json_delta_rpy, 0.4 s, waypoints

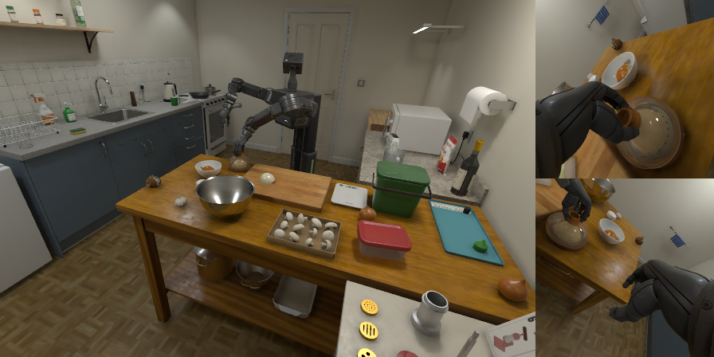R 477 -171 193, 0 1 -100, 87 50 1, 26, tips 13 13 105, 12 65 105, 5 36 62, -9 34 55, -18 32 50. L 524 113 99, 1 0 -100, -99 -15 -1, 34, tips 13 -16 104, 17 -61 105, 3 -62 105, -10 -56 102, -23 -57 92. Base. Camera 1203 1442 693, -50 -74 -46, -84 55 3

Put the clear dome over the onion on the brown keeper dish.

{"right": {"position": {"x": 0.3, "y": 0.4, "z": -0.1}, "rotation": {"roll": -0.1, "pitch": 0.0, "yaw": 0.0}, "grip": 0.31, "thumb": {"thumb_x": 0.1, "thumb_y": -0.4, "thumb_z": -0.3}, "index": {"index_x": 0.0, "index_y": -0.2, "index_z": 0.0}, "middle": {"middle_x": 0.0, "middle_y": 0.0, "middle_z": 0.1}, "ring": {"ring_x": -0.1, "ring_y": 0.1, "ring_z": -0.6}, "little": {"little_x": 0.4, "little_y": 0.5, "little_z": -0.3}}, "left": {"position": {"x": -3.5, "y": 0.5, "z": -1.9}, "rotation": {"roll": -0.4, "pitch": 0.1, "yaw": -41.7}, "grip": 0.24, "thumb": {"thumb_x": 0.1, "thumb_y": -25.0, "thumb_z": -7.0}, "index": {"index_x": -0.2, "index_y": 15.0, "index_z": -3.9}, "middle": {"middle_x": -0.1, "middle_y": 9.9, "middle_z": -3.0}, "ring": {"ring_x": 0.6, "ring_y": 1.2, "ring_z": 0.1}, "little": {"little_x": 0.1, "little_y": 0.1, "little_z": 0.0}}, "base": {"forward": 0.0, "left": -0.1, "turn_left": 0.0}}
